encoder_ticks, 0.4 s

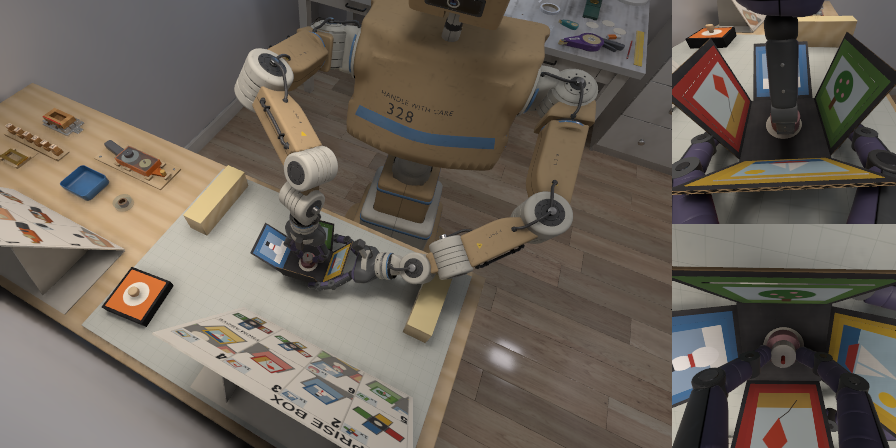R joints 110 11 -119 76 -70 23 64, 465 -175 44, 0 0 -100, -1 100 0, 22, tips 0 -20 146, 0 19 147. L joints 74 6 -90 62 -25 22 150, 466 -135 47, 2 -91 -42, -100 -3 0, 118, tips 0 67 146, 0 -67 147. Torso joints 458. Base. Camera 835 12 831, -52 -16 -84, -33 94 2
3298,2168,699,2908,1257,2313,2777,22,0,-20,146,0,19,147,2885,2112,1025,2752,1763,2298,3756,118,0,67,146,0,-67,147,458,0,0,2048

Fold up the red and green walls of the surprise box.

3297,2168,699,2909,1257,2312,2777,37,0,-29,146,0,27,147,2897,2115,1034,2765,1751,2292,3766,113,0,64,147,0,-62,148,458,0,0,2048
